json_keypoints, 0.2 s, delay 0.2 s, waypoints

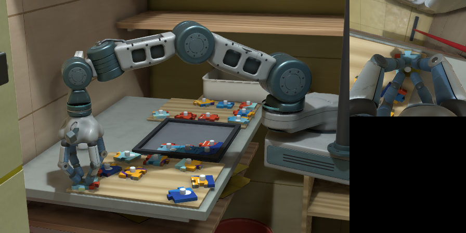R 480 534 38, -1 -1 -100, 97 -26 -1, 23, tips 0 -21 157, 21 0 157, 0 21 157, -21 0 157. Base. Camera -466 1528 614, 53 -79 -30, -83 -55 -2
{"arm": {"points": [480.5, 534.2, 158.2, 459.0, 539.1, 38.4, 500.1, 528.1, 38.1], "thumb": [0.0, -20.9, 157.4], "index": [21.5, 0.0, 157.0], "middle": [0.0, 20.6, 156.9], "ring": [-21.2, 0.0, 157.5]}, "base": [0.0, 0.0, 0.000]}

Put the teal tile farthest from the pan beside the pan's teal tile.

{"arm": {"points": [479.8, 534.9, 156.3, 462.9, 538.8, 36.3, 496.0, 530.2, 36.3], "thumb": [0.0, -15.9, 157.4], "index": [17.5, 0.0, 157.0], "middle": [0.0, 16.6, 156.9], "ring": [-16.2, 0.0, 157.5]}}
